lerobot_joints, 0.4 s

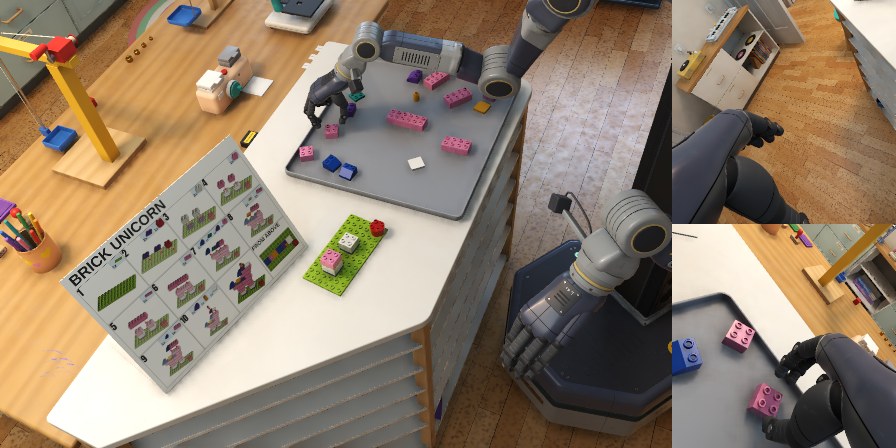R joints 67 31 -28 77 19 -67 -7, 457 -566 51, 0 0 -100, 84 -54 0, 42, tips 15 18 125, 24 76 125, 6 76 126, -10 41 66, -22 39 59. L joints 46 52 -52 107 35 -98 26, 516 231 235, 0 0 -100, -100 0 0, 96, tips 15 12 123, 21 -106 124, 4 -106 125, -13 -107 122, -28 -104 102. Torso joints 573. Base. Camera 909 553 1139, -22 -59 -78, -86 49 -14
{"right_j1.pos": 67.4, "right_j2.pos": 31.1, "right_j3.pos": -28.5, "right_j4.pos": 76.7, "right_j5.pos": 19.1, "right_j6.pos": -67.4, "right_j7.pos": -6.7, "right_grip.pos": 44, "right_thumb_x.pos": 14.5, "right_thumb_y.pos": 18.3, "right_thumb_z.pos": 124.7, "right_index_x.pos": 24.0, "right_index_y.pos": 75.7, "right_index_z.pos": 125.1, "right_middle_x.pos": 6.2, "right_middle_y.pos": 75.8, "right_middle_z.pos": 125.5, "right_ring_x.pos": -9.9, "right_ring_y.pos": 40.6, "right_ring_z.pos": 65.9, "right_little_x.pos": -21.5, "right_little_y.pos": 39.2, "right_little_z.pos": 59.3, "left_j1.pos": 45.9, "left_j2.pos": 52.4, "left_j3.pos": -51.9, "left_j4.pos": 107.5, "left_j5.pos": 34.6, "left_j6.pos": -98.2, "left_j7.pos": 26.1, "left_grip.pos": 100, "left_thumb_x.pos": 15.1, "left_thumb_y.pos": 12.0, "left_thumb_z.pos": 123.1, "left_index_x.pos": 21.1, "left_index_y.pos": -105.7, "left_index_z.pos": 124.2, "left_middle_x.pos": 4.0, "left_middle_y.pos": -106.2, "left_middle_z.pos": 125.3, "left_ring_x.pos": -12.5, "left_ring_y.pos": -106.9, "left_ring_z.pos": 121.5, "left_little_x.pos": -28.1, "left_little_y.pos": -104.4, "left_little_z.pos": 102.2, "t1.pos": 572.5, "forward.pos": 0.0, "left.pos": 0.0, "turn_left.pos": 0.0}

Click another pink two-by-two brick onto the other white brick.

{"right_j1.pos": 67.1, "right_j2.pos": 29.3, "right_j3.pos": -28.4, "right_j4.pos": 73.2, "right_j5.pos": 18.7, "right_j6.pos": -62.5, "right_j7.pos": -8.1, "right_grip.pos": 32, "right_thumb_x.pos": 15.6, "right_thumb_y.pos": 26.6, "right_thumb_z.pos": 123.2, "right_index_x.pos": 23.5, "right_index_y.pos": 71.2, "right_index_z.pos": 125.1, "right_middle_x.pos": 6.2, "right_middle_y.pos": 70.6, "right_middle_z.pos": 124.5, "right_ring_x.pos": -10.0, "right_ring_y.pos": 40.6, "right_ring_z.pos": 65.0, "right_little_x.pos": -21.4, "right_little_y.pos": 39.2, "right_little_z.pos": 58.3, "left_j1.pos": 45.9, "left_j2.pos": 52.3, "left_j3.pos": -51.9, "left_j4.pos": 107.5, "left_j5.pos": 34.6, "left_j6.pos": -98.2, "left_j7.pos": 26.1, "left_grip.pos": 100, "left_thumb_x.pos": 15.1, "left_thumb_y.pos": 12.0, "left_thumb_z.pos": 123.1, "left_index_x.pos": 21.1, "left_index_y.pos": -105.7, "left_index_z.pos": 124.2, "left_middle_x.pos": 4.0, "left_middle_y.pos": -106.2, "left_middle_z.pos": 125.3, "left_ring_x.pos": -12.5, "left_ring_y.pos": -106.9, "left_ring_z.pos": 121.5, "left_little_x.pos": -28.1, "left_little_y.pos": -104.4, "left_little_z.pos": 102.2, "t1.pos": 572.5, "forward.pos": 0.0, "left.pos": 0.0, "turn_left.pos": 0.0}
